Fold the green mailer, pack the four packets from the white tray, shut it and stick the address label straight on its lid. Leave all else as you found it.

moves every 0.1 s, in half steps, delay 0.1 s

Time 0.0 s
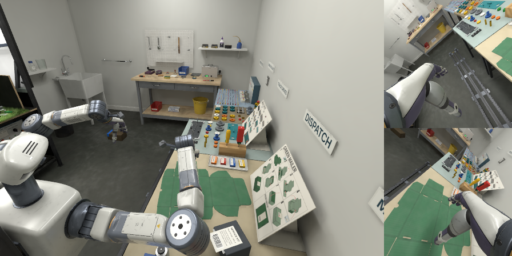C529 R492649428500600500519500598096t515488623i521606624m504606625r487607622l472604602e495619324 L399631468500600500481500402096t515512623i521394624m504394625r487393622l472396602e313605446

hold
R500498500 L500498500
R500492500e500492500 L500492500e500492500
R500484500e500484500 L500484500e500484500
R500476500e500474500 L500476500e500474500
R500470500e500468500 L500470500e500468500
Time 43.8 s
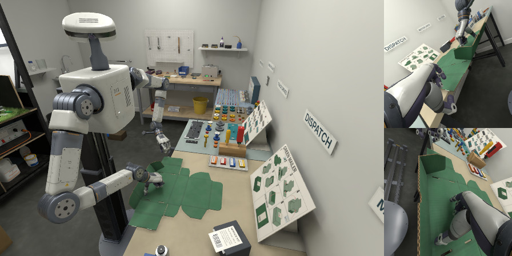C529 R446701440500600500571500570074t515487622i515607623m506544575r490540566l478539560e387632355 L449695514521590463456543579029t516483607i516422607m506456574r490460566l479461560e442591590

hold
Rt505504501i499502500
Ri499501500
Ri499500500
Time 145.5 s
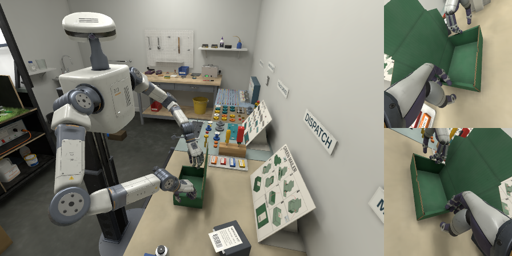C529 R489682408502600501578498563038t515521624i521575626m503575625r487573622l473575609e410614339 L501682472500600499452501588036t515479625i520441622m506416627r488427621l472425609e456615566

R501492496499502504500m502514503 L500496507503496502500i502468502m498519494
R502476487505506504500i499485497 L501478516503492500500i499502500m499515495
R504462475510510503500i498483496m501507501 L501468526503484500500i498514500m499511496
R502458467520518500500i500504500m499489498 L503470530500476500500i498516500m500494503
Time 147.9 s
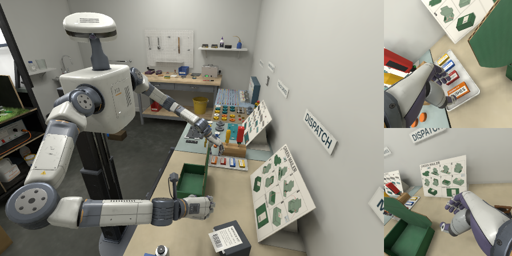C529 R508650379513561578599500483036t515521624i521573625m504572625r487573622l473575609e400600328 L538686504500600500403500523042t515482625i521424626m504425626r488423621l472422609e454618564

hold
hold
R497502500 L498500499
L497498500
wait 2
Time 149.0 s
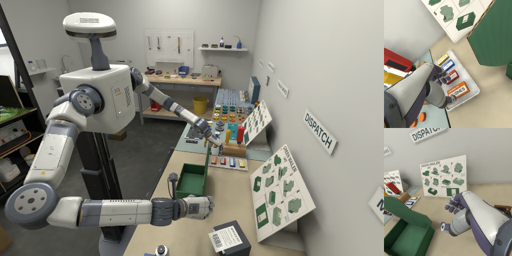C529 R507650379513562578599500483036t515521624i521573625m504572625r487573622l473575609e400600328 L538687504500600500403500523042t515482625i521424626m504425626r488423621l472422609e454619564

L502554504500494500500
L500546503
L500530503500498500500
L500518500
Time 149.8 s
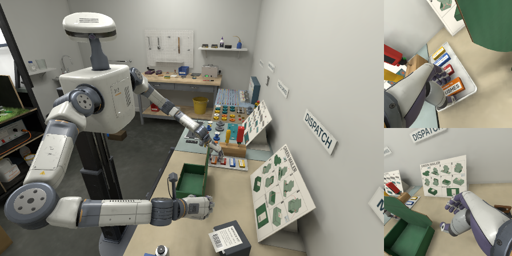C529 R507650379513562578599500483036t515521624i521573625m504572625r487573622l473575609e400600328 L539698504501600500402501519042t515481625i521424626m504425625r488423621l472422609e453624559

Lt500501499
Lt500494500i500506500m500504501r500505500l500504500
Lt500495500
Li500506500m500505500l500504500
Li500507500m500506500r500504500l500504500
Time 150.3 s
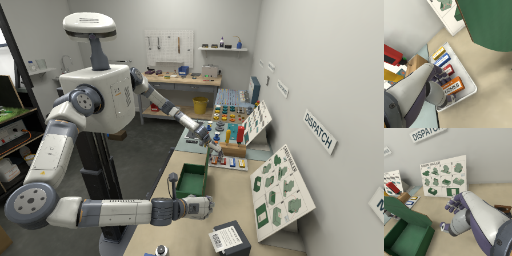C529 R507650379513562578599500483036t515521624i521573625m504572625r487573622l473575609e400600328 L539698504501600500402501519034t515478625i521429626m504428626r488428621l472425609e453624559

Lt500496499i500503499m500501499r500507500l500507500
Lt501491498i500504499m500501499
Lt501486497i500504498m500501499r500501500
Li500505499r500501500
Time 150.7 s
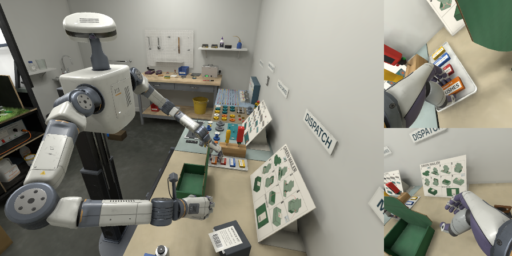C529 R507650379513562578599500483036t515521624i521573625m504572625r487573622l473575609e400600328 L539699504500600500402500519033t515478624i521431625m504430625r488431622l472432609e453624559

R500500500 L499496502
L500478500
L497452500t500489498r500503499
L494424501i500507498m500503499e505470534
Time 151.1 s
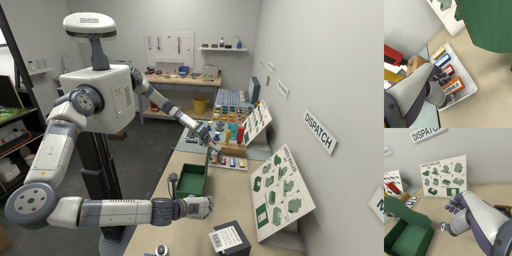C529 R507650379513562578599500483036t515521624i521573625m504572625r487573622l473575609e399600328 L538696505500600500402500519032t516476624i521430626m504429625r487430622l472433609e453623559

L476416502e496466545
L449422504500498500500e480468550
L422442497
L411456485500498500500
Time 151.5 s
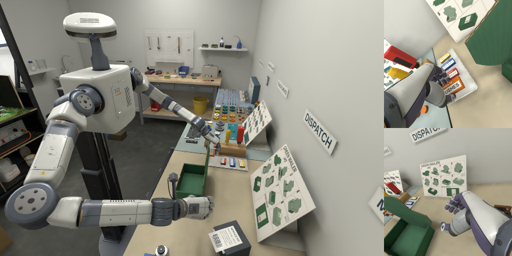C529 R507650379513562578599500483036t515521624i521573625m504572625r487573622l473575609e399600328 L532681505500600500402500518032t515477624i521431625m504430625r487431622l472433609e452618567

L410472463
L416484439
L423494419
L427498410
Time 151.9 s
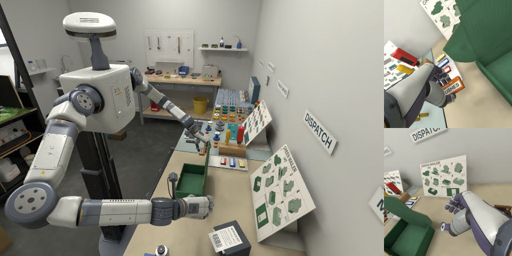C529 R507650379513562578599500483036t515521624i521573625m504572625r487573622l473575609e399600328 L514676496501600500402501518032t515477624i521431625m504430625r487431622l472433609e445618571

L438498403e503548442
L454498398t499488497i500506499m500501500e513548427
L469500392e519550412
L477502388e519546402
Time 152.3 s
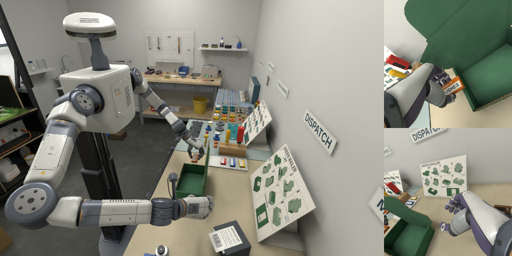C529 R507650379513562578599500483036t515521624i521573625m504572625r487573622l473575609e399600328 L503675477500600500402500518032t515477624i521430625m504430625r487431622l472433609e445627560

L479504384e518542396
L482502384e517534395
L481504386e514528395
L481504388500500500500e512520394
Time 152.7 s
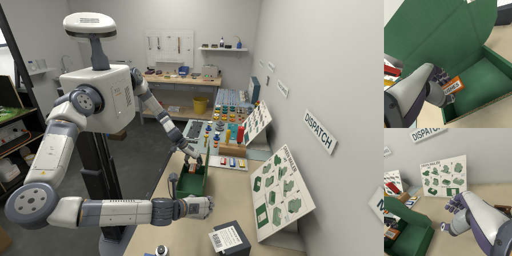C529 R507651379513562578599500483036t515521624i521573625m504572625r487573622l473575609e399600328 L500676454500600500402500518032t515476624i521430625m504429625r487430622l472433609e448636541

L481518398e504516405
L485540416t498489498e495512424
L489566444e487510448
L493584472e483510472
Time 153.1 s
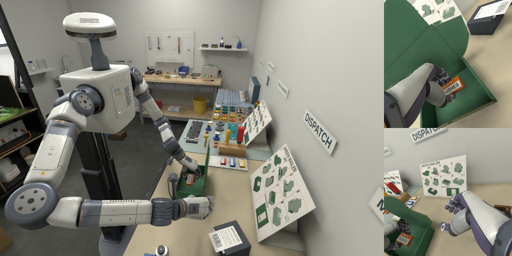C529 R507650378513562578599500483036t515521624i521573625m504572625r487573622l473575609e399600328 L496683435500600501402500518032t515477624i521430625m504429625r487430622l472433609e449640519

L497584490e482508487
L500572500e488506493
L500550500
L499530502
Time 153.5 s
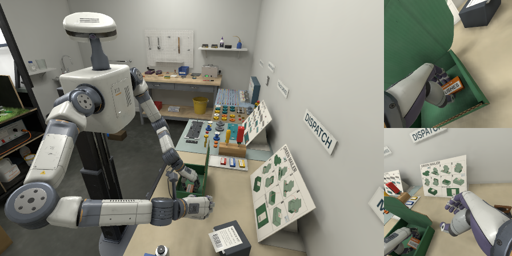C529 R507650379513562578599500483036t515521624i521573625m504572625r487573622l473575609e399600328 L496696433500600500402500518032t514477624i521431625m504429625r487430622l472433609e446641517

L500514500
hold
hold
hold
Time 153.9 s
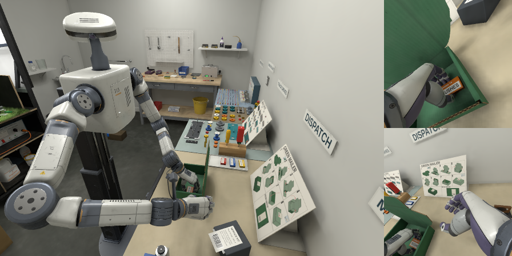C529 R507650379513562578599500483036t515521624i521573625m504572625r487573622l473575609e399600328 L496699433500600500402500518032t514477624i521431625m504429625r487430622l472433609e446641517

hold
Lt500494499i500503500m500501500r500502499
Lt500499500i500500501m500500501r500500501
Lt500502500i500498500m500498500r500498500l500498500
Lt500504500i500496500m500496500r500496500l500495500
Lt500504499i500495499m500495499r500495499l500494500
Lt500503500r500496500l500496500
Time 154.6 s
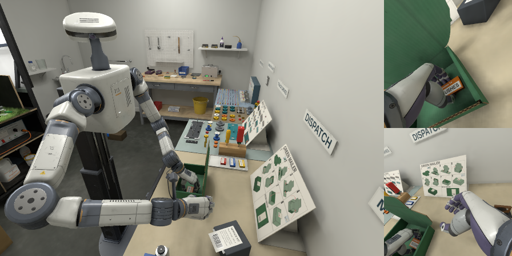C529 R507650379513562578599500483036t515521624i521573625m504572625r487573622l473575609e399600328 L496699433500600500402500518036t514479625i521429626m504428626r487428622l472431609e446641517

Lt500502500
hold
L500490500
L500474500
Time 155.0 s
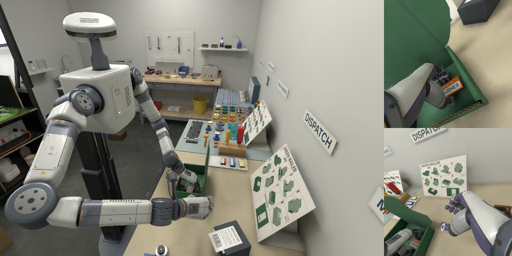C529 R507650379513562578599500483036t515521624i521573625m504572625r487573622l473575609e399600328 L496699433500600500402500518043t514482624i521425625m504424625r487424622l472427609e446641517

L500448500l500494500
L500422500l500495500
L501410506e520490510
L504414518e521488518
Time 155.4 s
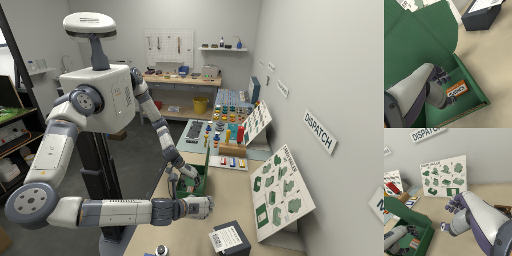C529 R507650379513562578599500483036t515521624i521573625m504572625r487573622l473575609e399600328 L496688434500600500402500518044t514483624i521425625m504424625r487424622l472422610e447641518

L508434543t501499500e516490539
L513462575e507490568
L517484600e499488592
L519494614e492482604
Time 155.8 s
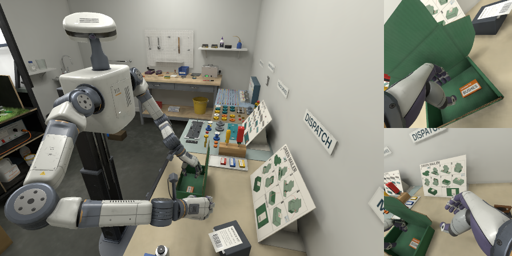C529 R507651378513561578599500483036t515521624i521573625m504572625r487573622l473575609e399600328 L498676444500600500402500518043t515482624i521425625m504424625r487424622l472422610e450639526

L519498614e486474605
L519500614e485468604
L520498613e483460602
L520498613e483456600
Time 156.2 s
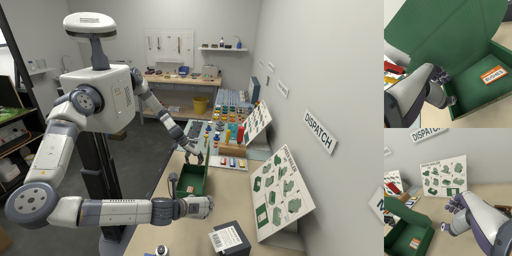C529 R507650379513562578599500483036t515521624i521573625m504572625r487573622l473575609e399600328 L501676467500600500402500518043t515482624i521425625m504424625r487424622l472422610e447634547

L531498608e487450588
L546502602e495450574
L563502590e504452555
L577504583e512458541
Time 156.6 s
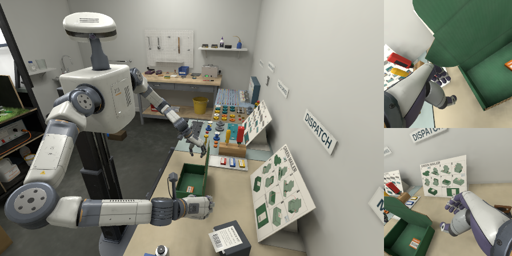C529 R507650379513562578599500483036t515521624i521573625m504572625r487573622l473575609e399600328 L508676488500600500402500518043t515482624i521425625m504424625r487424622l472422610e444625564

L586504575e520464527
L591508566
L595514547494500501500
L600524520492500501500
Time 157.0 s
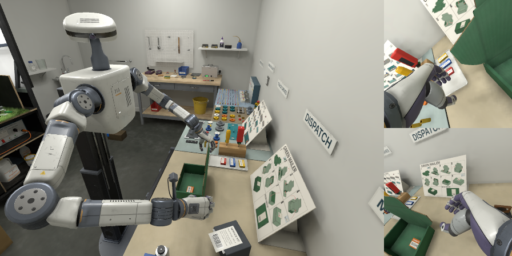C529 R507650379513562578599500483036t515521624i521573625m504572625r487573622l473575609e399600328 L525677502500600500402500518043t515482624i521425625m504424625r487424622l472422610e448617570

L604530498489500502500
L605534487489502502500
L594530485489502502500
L571524489492502501500
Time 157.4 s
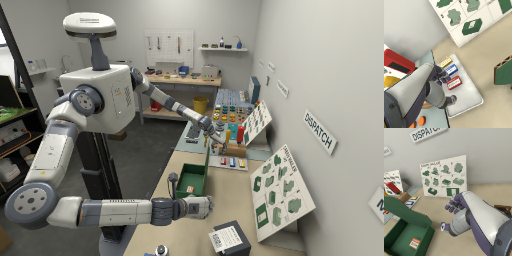C529 R507650379513562578599500483036t515521624i521573625m504572625r487573622l473575609e399600328 L546683502498600492402499519043t515482624i521424625m504424625r487424622l472422610e457618562

L542514491
L518506496498500499500
hold
hold
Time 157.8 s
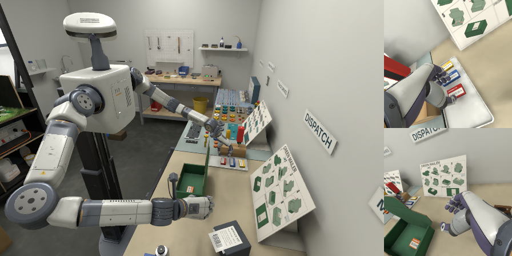C529 R507650379513562578599500483036t515521624i521573625m504572625r487573622l473575609e399600328 L553685501497599489402499519043t515482624i521424625m504424625r487424622l472422610e463618555

hold
L500510500
L501522498
L500540497
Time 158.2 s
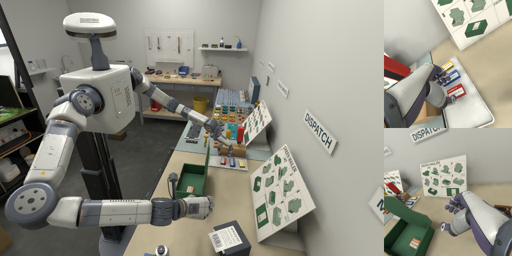C529 R507650379513562578599500483036t515521624i521573625m504572625r487573622l473575609e399600328 L553686501497599489402500519043t515482624i521424625m504424625r487424622l472422610e463619555

L501552496
L501554498
L501546498
L500532500
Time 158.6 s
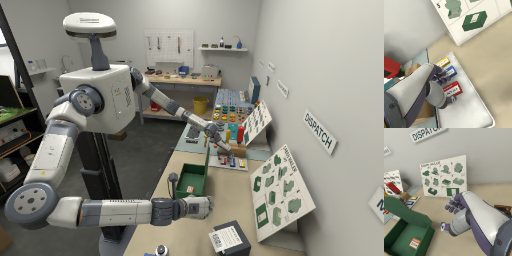C529 R507650379513562578599500483036t515521624i521573625m504572625r487573622l473575609e399600328 L554696500497599489402499519043t515482624i521424625m504424625r487424622l472422610e463621550

L498518499
L499510502
Lm500500501e503496500
hold
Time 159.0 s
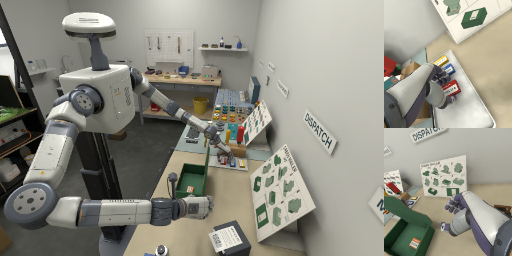C529 R507650379513562578599500483036t515521624i521573625m504572625r487573622l473575609e399600328 L554698500498599489402501519043t515482624i521424625m504424625r487424622l472422610e463622548

L499508502
hold
Lt500495500i500504500m500504500r500505500l501504500
hold
Lt500495500i500504500m500505500r500505500l500504500
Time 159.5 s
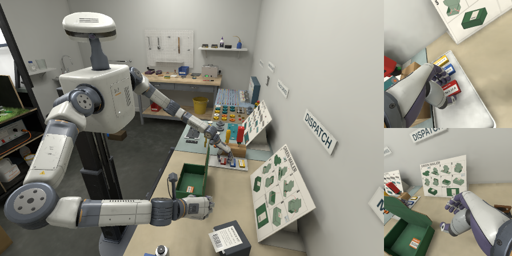C529 R507650379513562578599500483036t515521624i521573625m504572625r487573622l473575609e399600328 L554698500499599489402501519041t515481624i521425625m504425625r487425622l472423610e463622549

Lt500496500i500504500m500504500r500505500l500504500
L500504500t500501500i500504500m500499500r500505500l500504500
Lt500500499i500499500m500499500l500505500
Lt500494499i500501500m500500501r500501500
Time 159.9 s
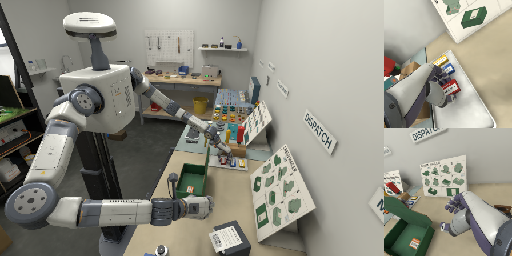C529 R507650379513562578599500483036t515521624i521573625m504572625r487573622l473575609e399600328 L554699500498599489402500519034t515478625i521430625m504430625r487431622l473428610e464622548

Lt500489498i500502499m500502500r500501500
Lt500487498i500505499m500503500r501503499
Lt500489498i500506499
hold
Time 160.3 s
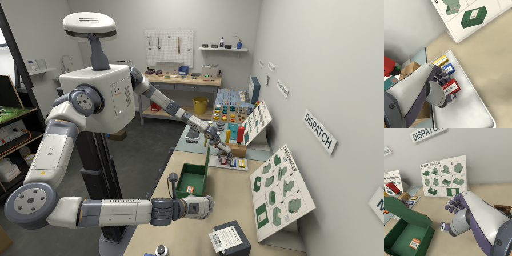C529 R507650379513562578599500483036t515521624i521573625m504572625r487573622l473575609e399600328 L554699500498599489402500519032t516476624i521429625m504429625r487432622l472432610e464622548

Lr500503499
L496504502
hold
L494496501
L494482501
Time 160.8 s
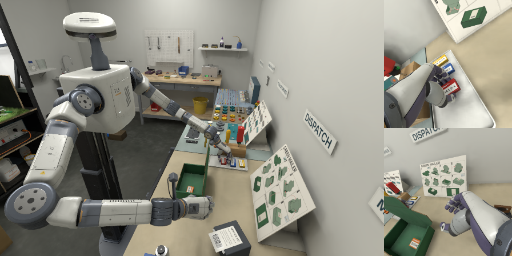C529 R507650379513562578599500483036t515521624i521573625m504572625r487573622l473575609e399600328 L554699500498599489402500519032t516476624i521429625m504430625r487432622l472432610e463622548

L496454502
L493426502
L476416505
L447430508
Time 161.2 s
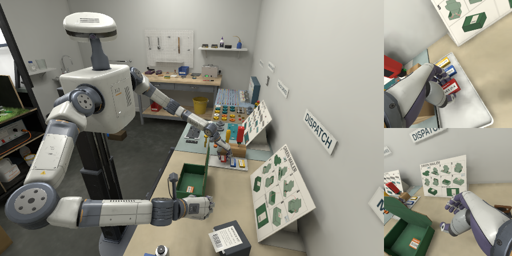C529 R507650379513562578599500483036t515521624i521573625m504572625r487573622l473575609e399600328 L553691500498599489402500519032t516476624i521429625m504430625r487432622l472432610e462620553

L418448513500498500500
L400462517
L394472508e442482567
L395478493499498502500
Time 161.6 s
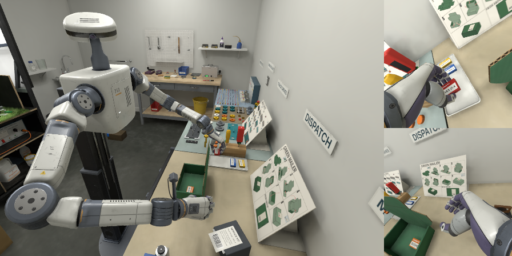C529 R507650379513562578599500483036t515521624i521573625m504572625r487573622l473575609e399600328 L539680502498599489402500518032t516476624i521429625m504430625r487432622l472432610e453617566

L400484467
L406490442
L414494425
L416498419
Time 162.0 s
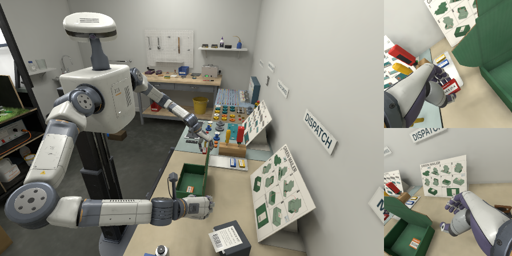C529 R507650379513562578599500483036t515521624i521573625m504572625r487573622l473575609e399600328 L519676497498599489401500517032t516476624i521429625m504430625r487432622l472432610e444617572

L428500413
L445502404
L465502394e515552421
L477506388e520548410
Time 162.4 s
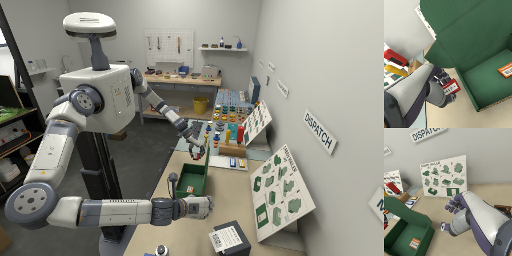C529 R507650379513562578599500483036t515521624i521573625m504572625r487573622l473575609e399600328 L503676477498599489401500517032t516476624i521429625m504430625r487432622l472432610e442629559

L484518395e516542409
L486540412
L491562438
L494580468t498489498m500503499r500502500
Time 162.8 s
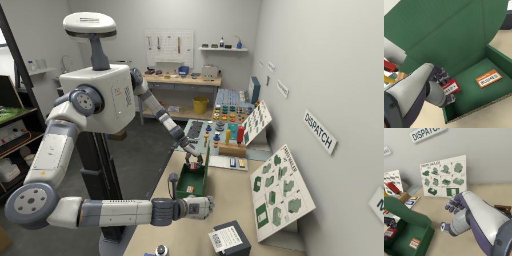C529 R507651378513562578599500483036t515521624i521573625m504572625r487573622l473575609e399600328 L501679460498599489401499517032t516476624i521429625m504430625r487432622l472432610e444635546

L496584489
L498574499
L500552500
L500530500
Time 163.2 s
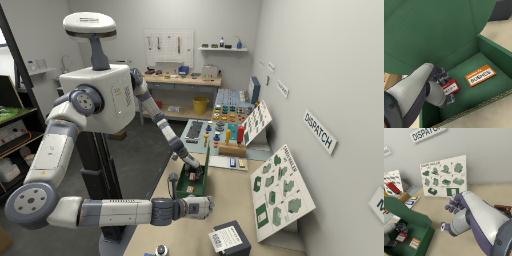C529 R507650379513562578599500483036t515521624i521573625m504572625r487573622l473575609e399600328 L500695455497599489402499517032t515476624i521430625m504430625r487431622l472432610e441639540

L500512500e504498501
L500504500
hold
hold
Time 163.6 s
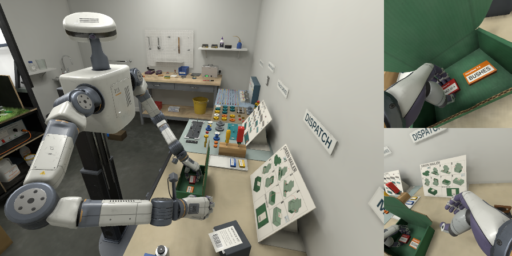C529 R507650379513562578599500483036t515521624i521573625m504572625r487573622l473575609e399600328 L500699455498599489402500517032t515476624i521430625m504430625r487431622l472432610e441639540

hold
Lt500495499i500503500m500501500r500502500
Lt500501500i500501500m500501500r500501500
Lt500502500i500498500m500498500r500498500l500498500
Lt500504500i500496500m500496500r500495500l500495500
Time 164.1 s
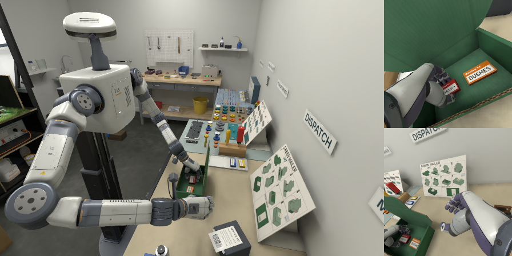C529 R507650379513562578599500483036t515521624i521573625m504572625r487573622l473575609e399600328 L500699455498599489402500517033t515477624i521429626m504430625r487431622l472432610e441639540

Lt500503500i500495500m500495500r500495500l500495500
Lt500504500i500497500r500494500l500494500
Lt500502500r500496499l500494500
hold
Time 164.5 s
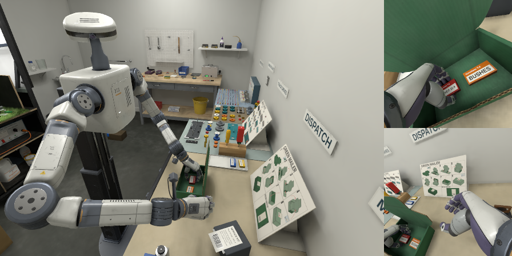C529 R507650379513562578599500483036t515521624i521573625m504572625r487573622l473575609e399600328 L500699455498599489402500517042t515481625i521425626m504425625r487426622l472426610e441639540

L500490500r501499499
L500474500
L500448500
L500420500
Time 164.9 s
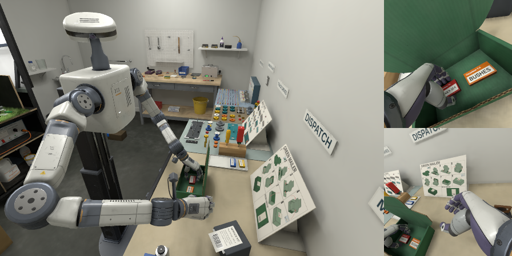C529 R507650379513562578599500483036t515521624i521573625m504572625r487573622l473575609e399600328 L500697455498599489402500517043t515482624i521425626m504425625r488423621l472422610e441639540

L501406508
L504414525503500500500
L508438553507500500500e518474546
L515466584511500498500e509466567
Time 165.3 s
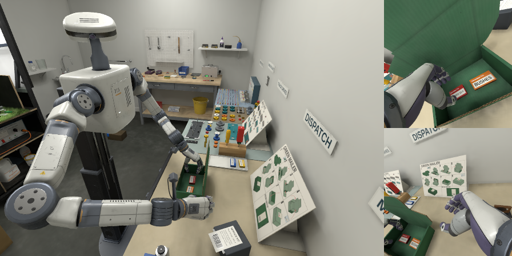C529 R507650379513562578599500483036t515521624i521573625m504572625r487573622l473575609e399600328 L500680457498599489401500517043t515482625i521425626m504425625r488423621l472422610e443637544

L521486606511500498500e500458583
L522496614511500498500
L533498610511502498500
L550500600
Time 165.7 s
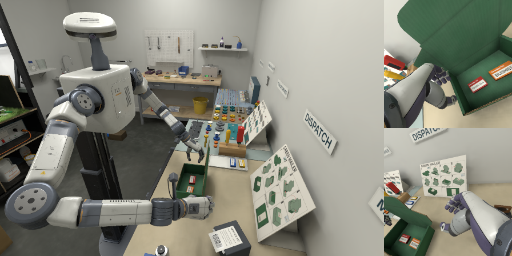C529 R507650379513562578599500483036t515521624i521573625m504572625r487573622l473575609e399600328 L503676476499600496401500517043t515482625i521425626m504425625r488423621l472422610e444629558

L568502589
L583504583
L590506573
L596508562501498498500
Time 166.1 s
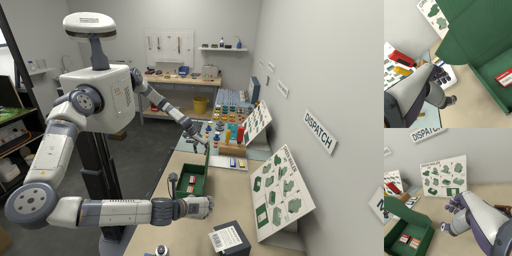C529 R507650379513562578599500483036t515521624i521573625m504572625r487573622l473575609e399600328 L515676495500600500402500518043t515482625i521425626m504425625r488423621l472422610e445620569

L601512539e544488481
L608518509
L612522487
L614524478500498500500
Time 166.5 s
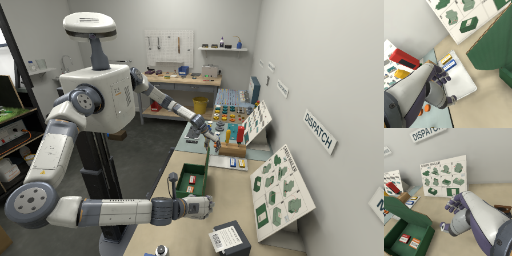C529 R507650379513562578599500483036t515521624i521573625m504572625r487573622l473575609e399600328 L535678504500600500401500517043t515482625i521425626m504425625r488423621l472422610e453618566

L616524479
L613524480
L599520482
L575516484
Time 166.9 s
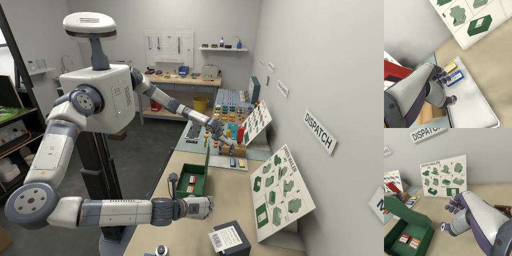C529 R507650379513562578599500483036t515521624i521573625m504572625r487573622l473575609e399600328 L558683500499600500401499516043t515482625i521425626m504425625r488423621l472422610e466619549

L544510491501498498500
L518504496
hold
L500500500
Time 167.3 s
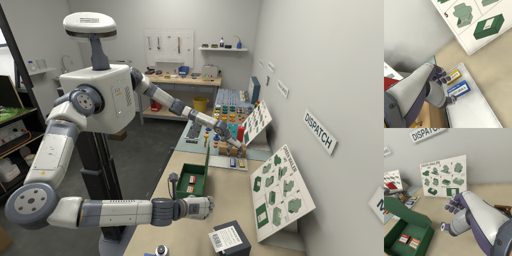C529 R507651379513562578599500483036t515521624i521573625m504572625r487573622l473575609e399600328 L569685498499600500401499516043t515482625i521425626m504425625r488423621l472422610e474617539

hold
hold
hold
hold
